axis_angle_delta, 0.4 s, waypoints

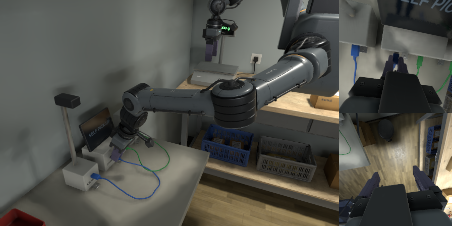R 390 -19 347, 0 0 -100, 0 -100 0, 94. L 600 472 59, 41 0 -91, 0 -100 0, 16. Base. Camera 170 1040 603, 33 -82 -46, -93 -38 2

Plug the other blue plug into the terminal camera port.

right position: 0.2 0.0 0.1; rotation: 0.06 -1.00 0.01 0.1
left position: 1.7 0.0 0.4; rotation: 0.15 -0.96 0.25 0.8; gripper: 0.0
base: 0.0 0.0 0.0
